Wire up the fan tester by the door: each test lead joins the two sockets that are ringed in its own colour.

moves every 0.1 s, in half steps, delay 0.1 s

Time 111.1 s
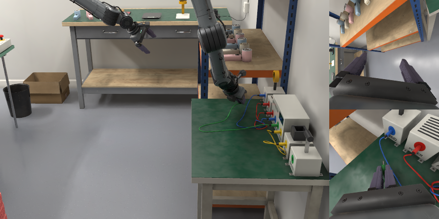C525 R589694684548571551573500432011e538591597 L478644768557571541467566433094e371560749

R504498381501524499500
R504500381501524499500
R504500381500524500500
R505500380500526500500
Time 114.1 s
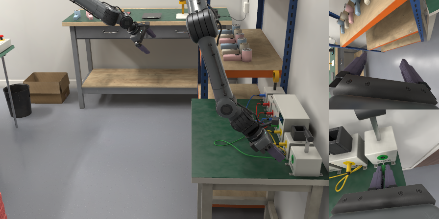C525 R600694556570571495493500400011e527575574 L478644768557571541467566433094e371560749

R514500500
R514500500
R510500499
R509500497
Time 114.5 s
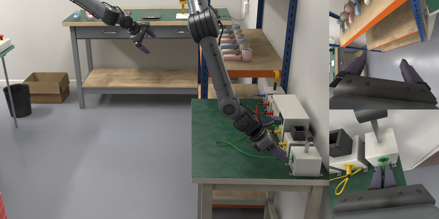C525 R602694556570571495493500400011e528575575 L478644768557571541467566433094e371560749

R513498499
R517498500
R518496502500500497500
R524494502500500494500
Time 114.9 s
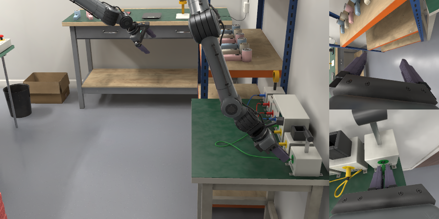C525 R604695555570571495493500400011e529576575 L477644768557571541467566433094e371560749

R528492500500500494500
R531490500500500494500
R537488500500500492500
R542486500
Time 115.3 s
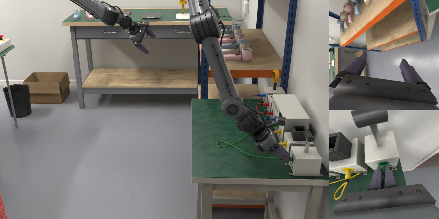C525 R605695555571571495493500400011e530576576 L477644768557571541467566433094e371560749

R548484500500500492500
R544484499
hold
R542484500499500490500
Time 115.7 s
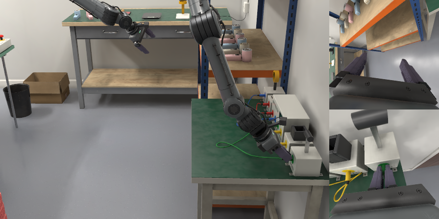C525 R607695555570571495493500400011e531577576 L476644768557571541466566433094e371560749

hold
hold
R530488502500500492500
R518492502500500494500
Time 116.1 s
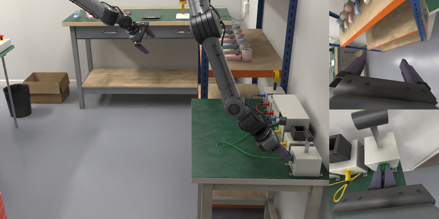C525 R607695555570571495493500400011e531576576 L476644768557571541466566433094e371560749

R506498500500500497500
R496502501500498500500
R494502503
hold
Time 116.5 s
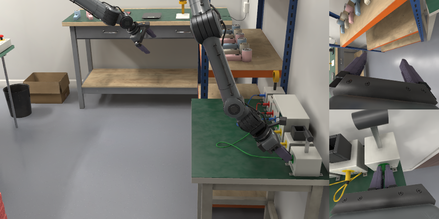C525 R607695555570571495493500400011e530577576 L478644768557571541467566433094e371560749

R494502503
hold
R499500501500500500500
hold
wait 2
